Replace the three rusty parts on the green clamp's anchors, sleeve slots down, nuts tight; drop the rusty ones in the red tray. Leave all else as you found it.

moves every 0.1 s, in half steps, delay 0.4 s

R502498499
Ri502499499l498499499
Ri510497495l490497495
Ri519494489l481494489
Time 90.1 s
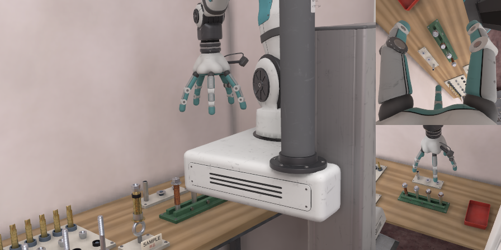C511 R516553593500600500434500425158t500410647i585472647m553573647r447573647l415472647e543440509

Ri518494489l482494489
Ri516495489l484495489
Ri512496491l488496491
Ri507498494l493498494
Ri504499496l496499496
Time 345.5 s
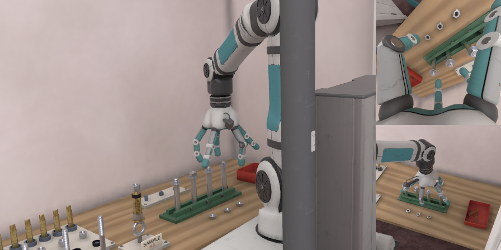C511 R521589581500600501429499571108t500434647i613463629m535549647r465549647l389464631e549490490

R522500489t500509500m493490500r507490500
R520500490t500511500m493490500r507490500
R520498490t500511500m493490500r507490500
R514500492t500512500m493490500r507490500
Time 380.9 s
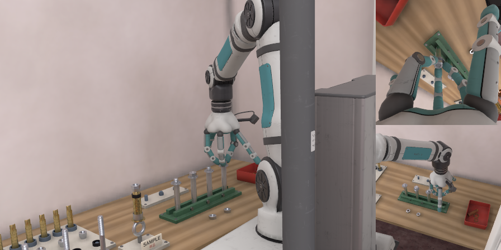C511 R522596598500600500419500441015t500485645i603466638m510513647r490513646l397467637e544492508

R503498500500608500500l506502503
R503498500500606500500
R503498500500606500500r507492494l504501502
R503498500500608500500
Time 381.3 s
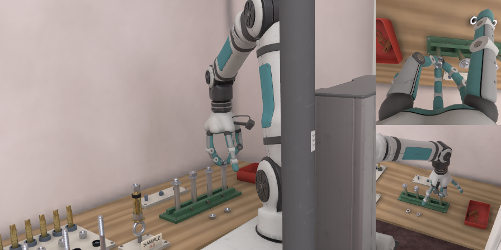C511 R522596598500600500400500507015t500485645i600467640m510513647r490513646l404469641e544492508

R502498499500608500500
R502498499500608500500
R502498499500606500500
R502498499500606500500
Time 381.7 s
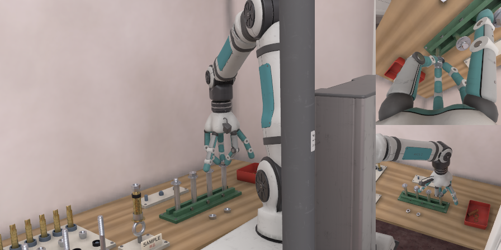C511 R522596598500600500443500582015t500485646i600467640m510513647r490512646l410471645e544492508

R502498499500608500500
R502498499500608500500m489492493r507493495
R502498499500608500500
R502498499500606500500
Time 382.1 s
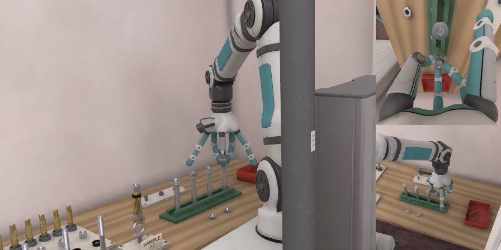C511 R522596598500600500520500598015t500485646i600467640m510513647r490512646l411471645e544492508

R502498499500606500500
R502498499500608500500
R502498499500608500500
R502498499500608500500
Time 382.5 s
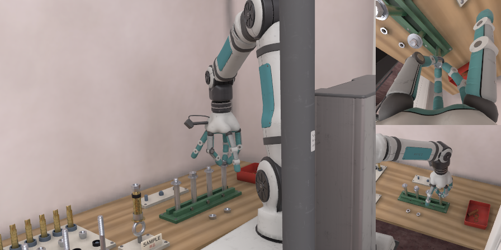C511 R522596598500600500579500562015t500485646i600467640m510513647r490512646l411471645e544492508

R502498499500606500500
R502498499500606500500
R502498499502608499500
R500498500502588499500t500506497m494495497r504496498
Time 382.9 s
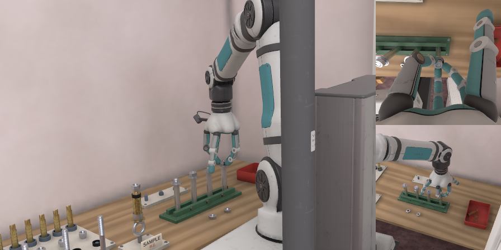C511 R522596598500600500599500486015t500485646i600467640m509513647r490512646l411471645e544492508

R500498500501544502500t500501500m500499500r501500500
R502498499501490502500t500499500m501500500r500501500
R502498499500436500500m500500499
R500500500500404500500t500499499m500501499r500500499
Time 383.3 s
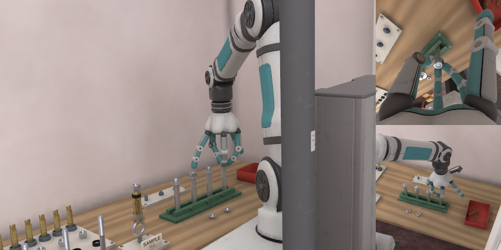C511 R522596598501600500552500415015t500485646i600467640m509513647r490513646l411471645e544492508

R500500500500394500500t500499499r500501499
R502498499500394500500t500497499m502503500r499502499
R502498499500394500500
R502498499500392500500
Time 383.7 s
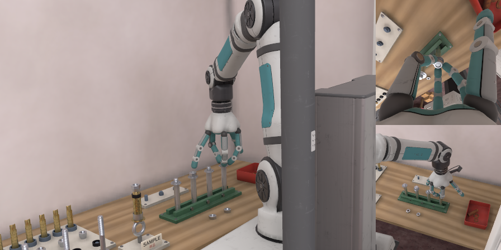C511 R522596598500600500561500420018t500483646i600467640m510514647r489514647l411471645e544492508

R502500499500392500500t500499501i506498495l488496493
R502500499500394500500i510497492m501501500r500501501l484495490
R502498499500394500500t500499501i510497491l484495490
R502498499500392500500i508498493l488496491
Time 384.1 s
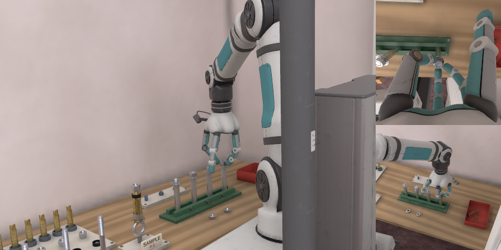C511 R522596598500600500600500497023t500480645i600467640m512516647r488516646l411471645e544492508

R500498500500392500500i505498496l491497493
R501500502500394500500l493498494
R502500499500394500500i502499499
R502498499500394500500
